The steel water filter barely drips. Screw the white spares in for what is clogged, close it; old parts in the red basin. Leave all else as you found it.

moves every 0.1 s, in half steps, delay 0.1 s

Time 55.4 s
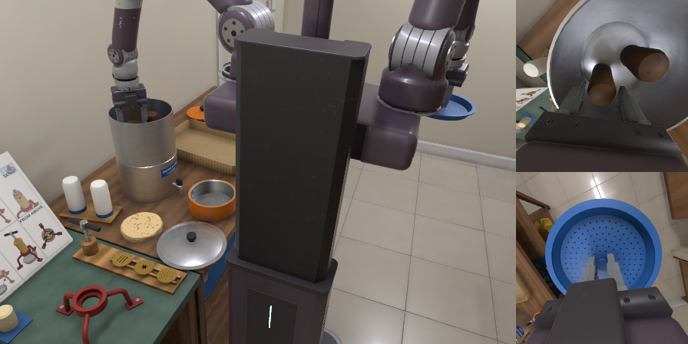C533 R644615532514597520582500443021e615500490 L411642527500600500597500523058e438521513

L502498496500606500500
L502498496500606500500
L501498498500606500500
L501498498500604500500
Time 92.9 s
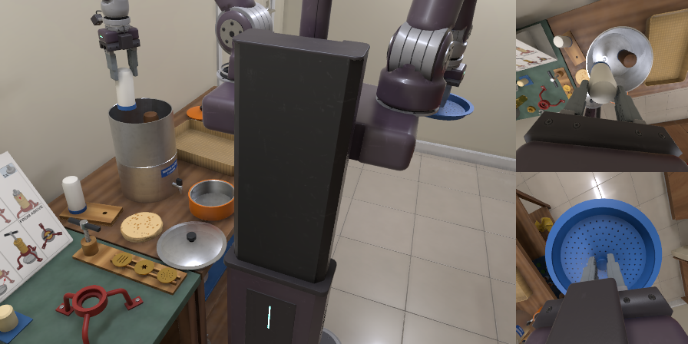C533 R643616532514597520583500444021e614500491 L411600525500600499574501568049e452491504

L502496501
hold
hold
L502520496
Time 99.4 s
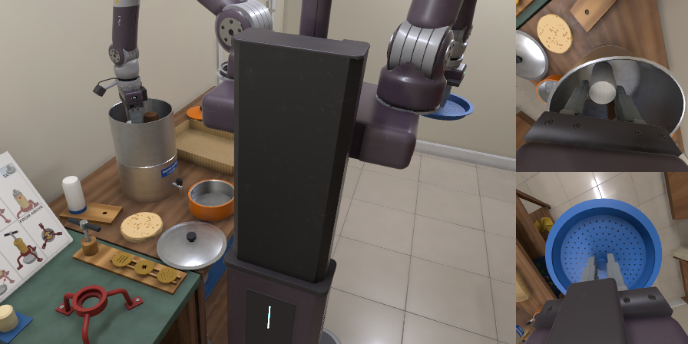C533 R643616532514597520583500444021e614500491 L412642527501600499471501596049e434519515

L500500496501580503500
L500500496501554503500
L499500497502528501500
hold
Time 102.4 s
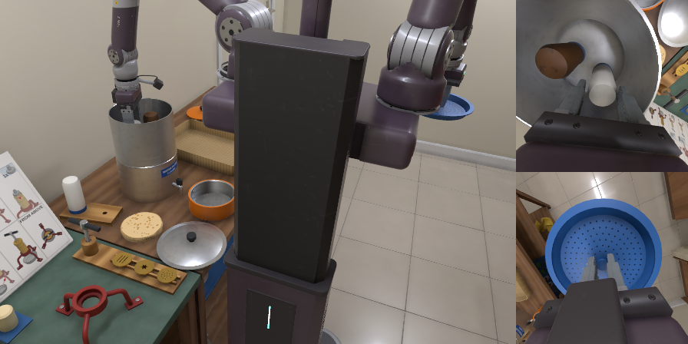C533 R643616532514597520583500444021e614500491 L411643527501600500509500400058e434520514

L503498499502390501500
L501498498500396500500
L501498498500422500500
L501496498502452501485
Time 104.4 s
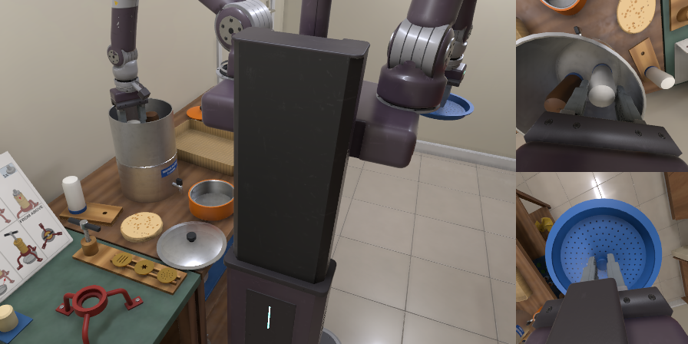C533 R642616532514597520583500444021e614500490 L411643527501600500409501459049e433520514

L503498499499610502500
L503498499501608503500
L503498499501608503500
L503498499501610503500
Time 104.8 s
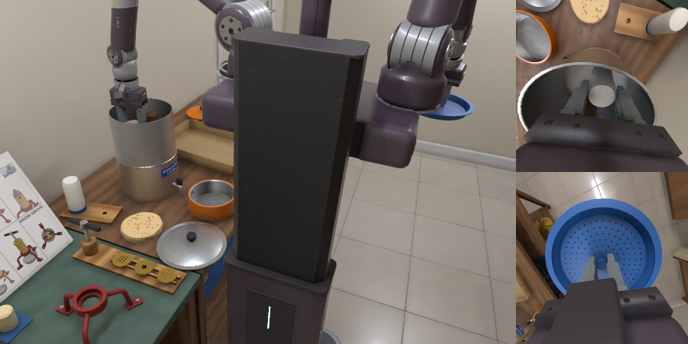C533 R642615532514597520583500444021e614500490 L411643527501600500407501536049e433520514

L503498499501608503500
L503498499501608503500
L504498500501608503500
L505498498501606503500
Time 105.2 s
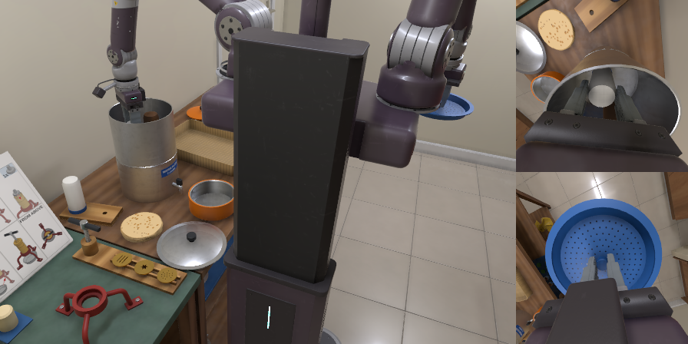C533 R642616532514597520582500443021e614500490 L411643527501600499461501592049e434520515

L505498498502582501500
L505498498502556501500
L503498497502528501500
hold
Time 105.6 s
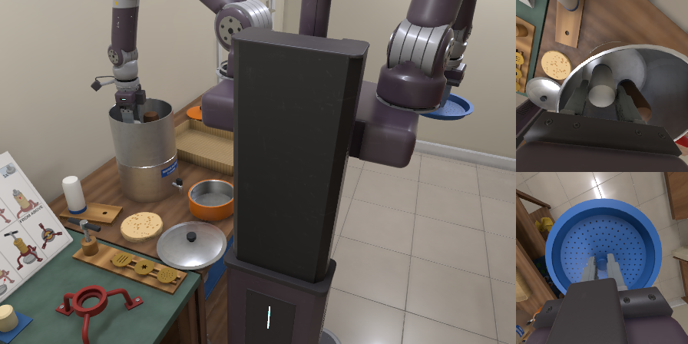C533 R642616532514597520583500443021e614500490 L411643527500600499510501599049e434520515

hold
L503498497502476501510
L503498497502450501509
L503496499502422501500
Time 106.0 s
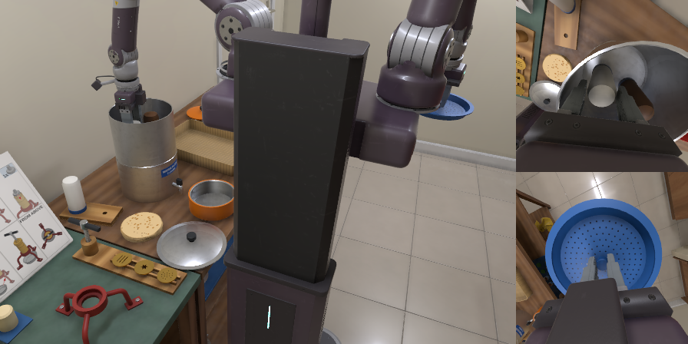C533 R643616532514597520582500443021e614500490 L411643527500600499503501600059e434520515

L501498498503402499500
L501498498503392499500
L501498498500390500500
L501498498500390500500
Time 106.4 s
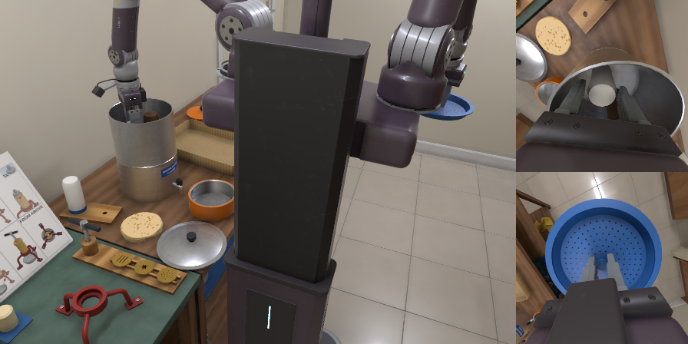C533 R643616532514597520583500444021e614500490 L411643527500600500444500583058e434520514

L501498498501390498500
L502498496501390498500
L502498496500390500500
L501498498500390500500
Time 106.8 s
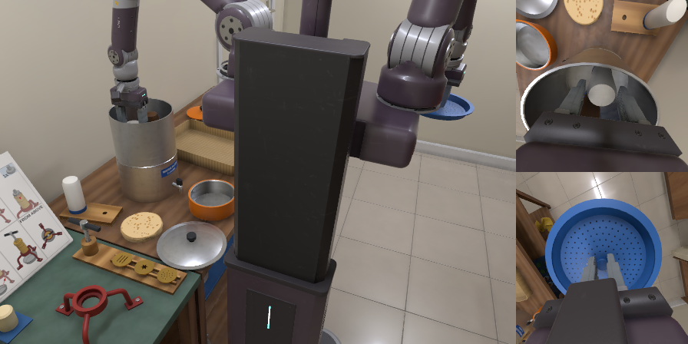C533 R643616532514597520583500444021e614500490 L411643527501600500401501517058e434520514

L503498499502390501500
L503498499502390501500
L501496498500390500500
L502496496501390498500
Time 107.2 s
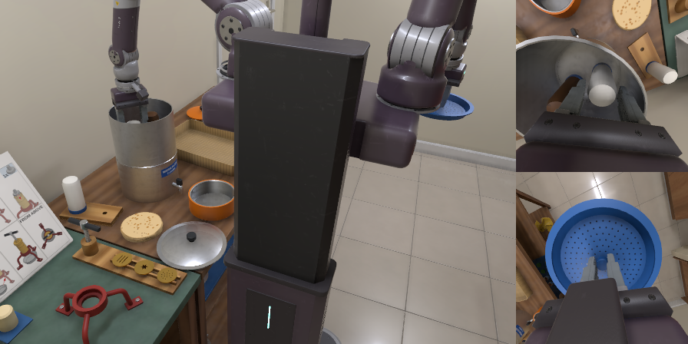C533 R643616532514597520583500444021e614500490 L411643527500600500426500433058e434520514

L502498496503390499500
L501498498502388501500
L501498498500388500500
L503498499501390498500
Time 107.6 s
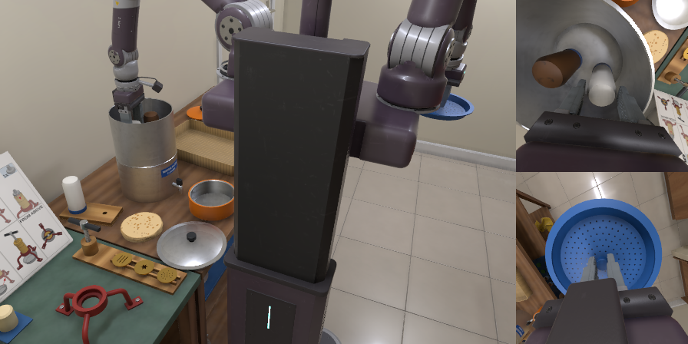C533 R643616532514597520583500444021e614500490 L411643527500600500499500400058e434520514

L503498499501390498500
L501498498502390501500
L501498498502396501500
L502498496500422500500
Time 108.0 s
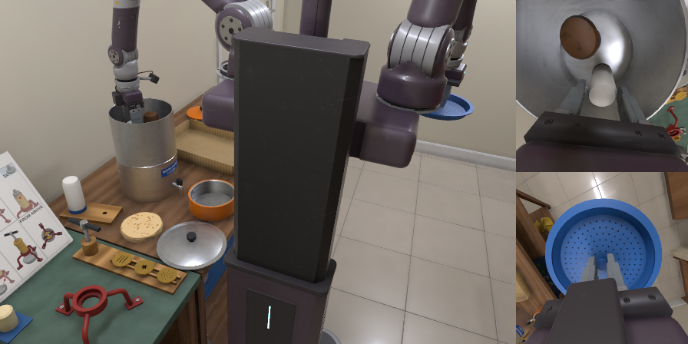C533 R643616532514597520583500444021e614500490 L411643527500600500571500430058e434520514

L502498496500452500485
L501498498500476500500
L501498498500494500500
L501498498500528500500
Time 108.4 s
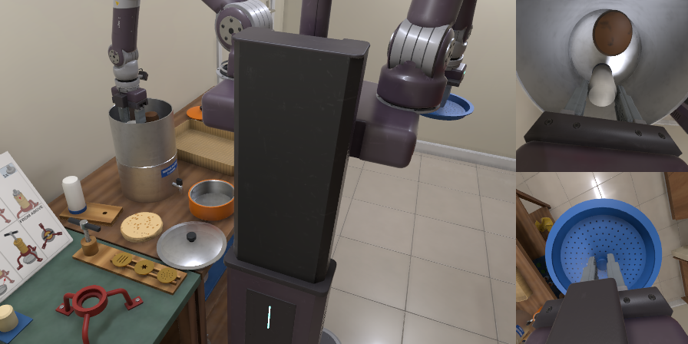C533 R643616532514597520583500444021e614500490 L411643527500600500590500456049e434520514

L501498498500562500500
L501498498500586500490
L501498498500600500500
L501498498500606500500
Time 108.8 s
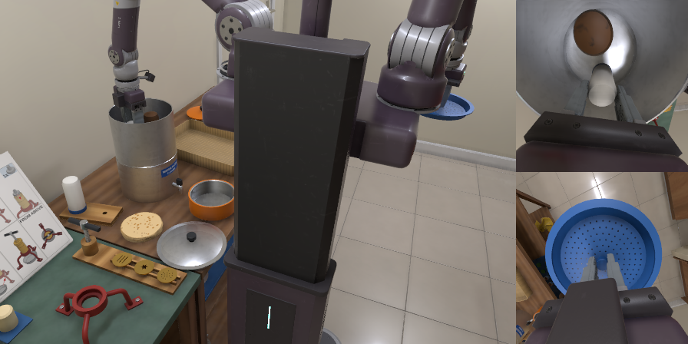C533 R643616532514597520583500444021e614500490 L411643527500600500559500419049e434520514

L501498498500608500500
L501498498499608502500
L501498498499608502500
L501498498499608502500
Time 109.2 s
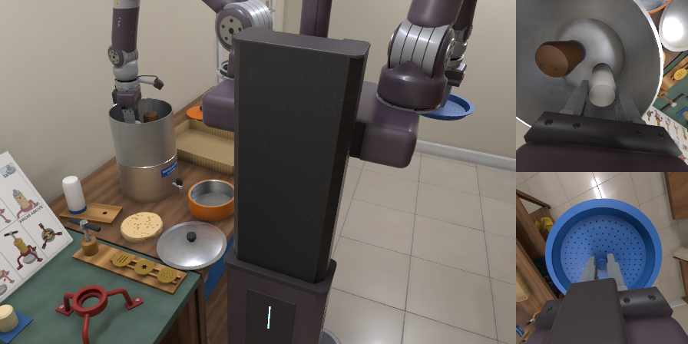C533 R643616532514597520583500444021e614500490 L411643527501600500494500400049e434521514

L501498498499608502500
L501498498499608502500
L501498498499610502500
L501498498499608502500
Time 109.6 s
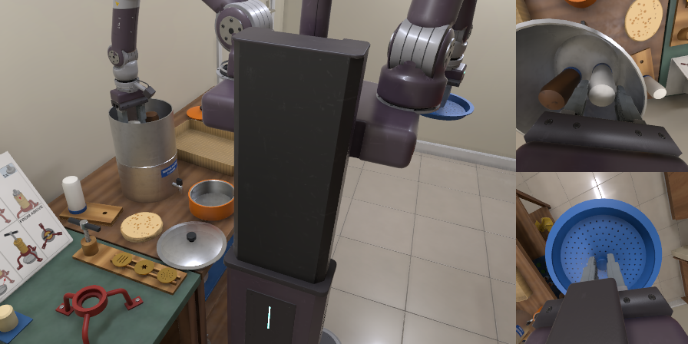C533 R643616532514597520583500444021e614500490 L411643527501600500419501442049e434521514

L501498498499608502500
L501498498499608502500
L501498498499608502500
L501498498501608503500
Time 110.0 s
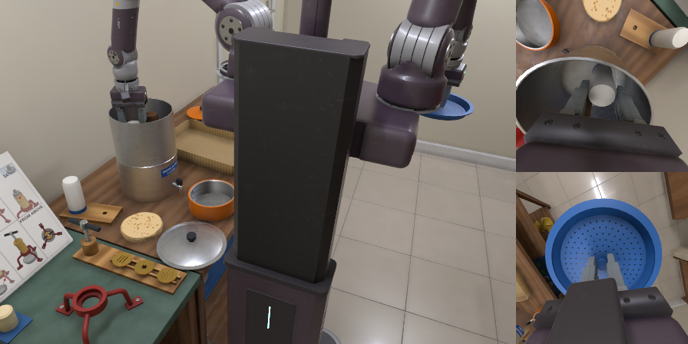C533 R643616532514597520583500444021e614500490 L411643527501600500402501517049e434521514

L501498498501608503500
L503498499501608503500
L503498499501608503500
L501498498501608503500
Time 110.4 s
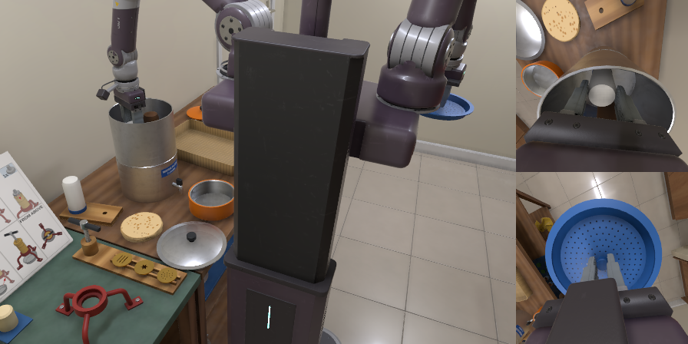C533 R642616532514597520583500444021e614500490 L411643527501600499444501583049e435521514

L503498499501604503500
L503498499501582503500
L503498499502554501500
L503498499502526501500
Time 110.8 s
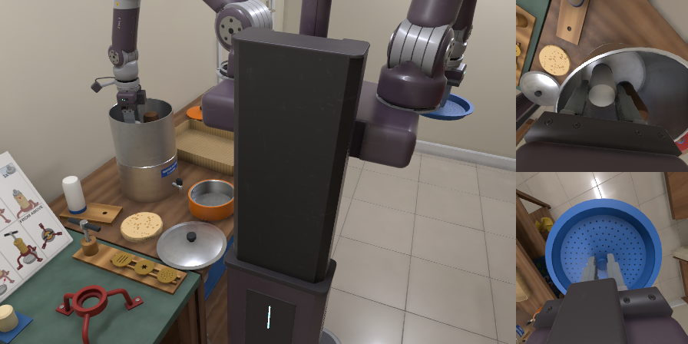C533 R643616532514597520583500443021e614500490 L411643527500600499502501600049e435521514

hold
L501498498502502501500
hold
hold
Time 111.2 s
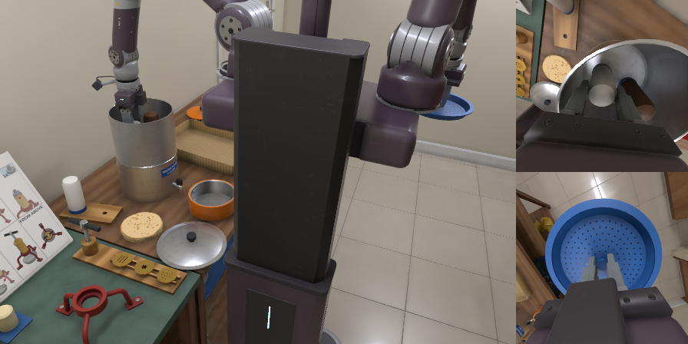C533 R643616532514597520583500443021e614500490 L411643527500600499515501599049e435521514

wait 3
L502498496
hold
hold
L502498496503476499510
L502498496503450499509
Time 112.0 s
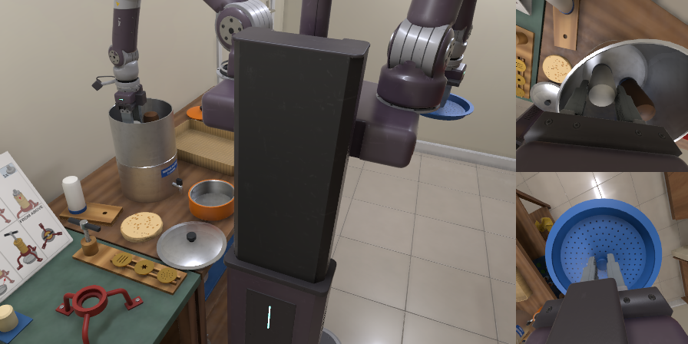C533 R643616532514597520583500443021e614500490 L411643527500600499513501599049e435521514

L502498496502422501500
L501496498500400500500
L501496498500392500500
L501498498502390501500
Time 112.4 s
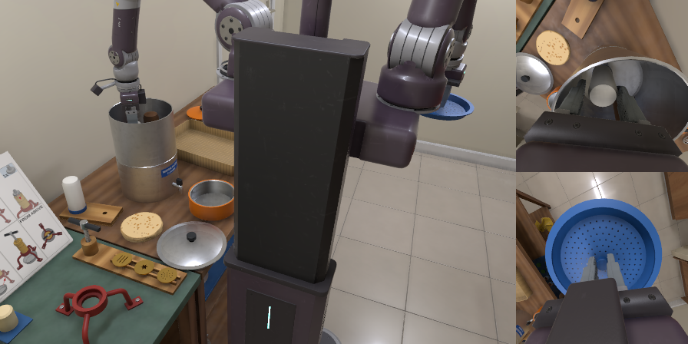C533 R643616532514597520583500444021e614500490 L411643526500600500453500588058e435521514

L503498499503390499500
L501498498501390498500
L501498498500390500500
L501498498500390500500
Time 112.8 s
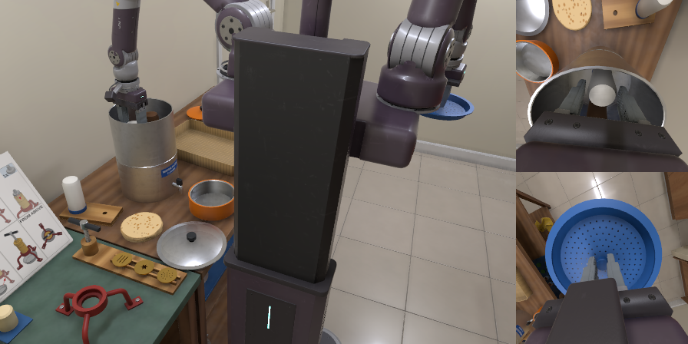C533 R643616532514597520583500444021e614500490 L411643526500600500404500527058e435521514

L501498498500388500500
L501498498501390498500
L503498497503390499500
L502498496502390501500
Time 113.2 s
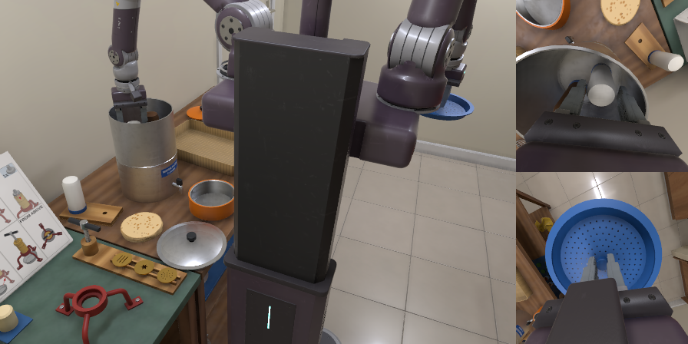C533 R643616532514597520583500444021e614500490 L411643527501600500414500449058e435521514

L502498496500390500500
L501498498501390498500
L503498499501390498500
L501498498500390500500
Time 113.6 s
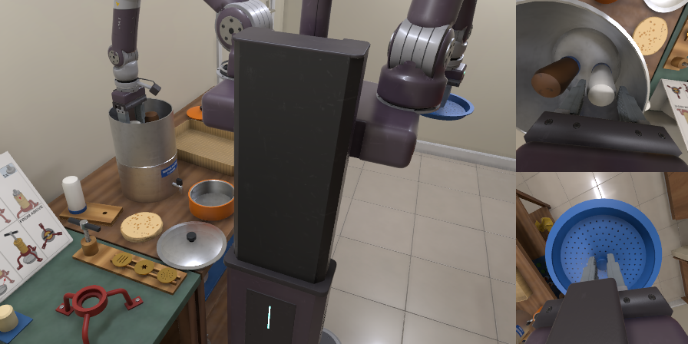C533 R643616532514597520583500444021e614500490 L411643526501600500478500403058e435521514

L501498498500390500500
L501498498502390501500
L502498496502390501500
L502498496500390500500
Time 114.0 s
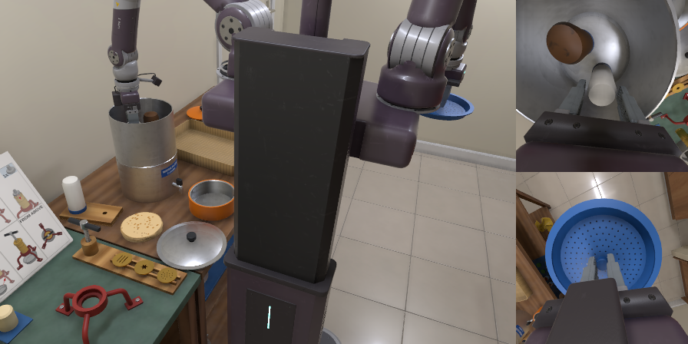C533 R643616532514597520583500444021e614500490 L411643527500600500547500412058e435521514

L503498497500390500500
L503498499502390501500
L501498498502390501500
L501498498501396498500
